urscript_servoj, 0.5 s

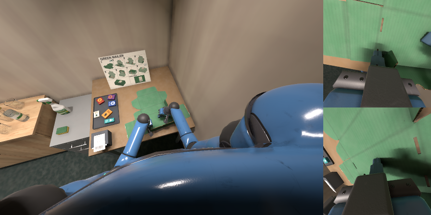R joints 0 0 87 28 -74 11, 479 -117 16, 23 44 -87, -21 -85 -49, 0. L joints -35 2 93 -4 -89 37, 403 10 30, 11 0 -99, 4 -100 0, 0. Torso joints 761. Base. Camera 88 -17 870, 47 -15 -87, -30 -95 0
servoj([0.0042, -0.0070, 1.5243, 0.4807, -1.2927, 0.1892]) # right
rq_move(255) # right
servoj([-0.6040, 0.0282, 1.6197, -0.0637, -1.5612, 0.6401]) # left
rq_move(255) # left
set_torso([0.761])
set_base([0.000, 0.000, 0.0000])

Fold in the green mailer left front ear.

servoj([-0.0075, -0.0039, 1.4863, 0.4747, -1.2681, 0.1860]) # right
rq_move(253) # right
servoj([-0.6573, 0.0823, 1.5597, -0.0296, -1.6098, 0.7015]) # left
rq_move(241) # left
set_torso([0.760])
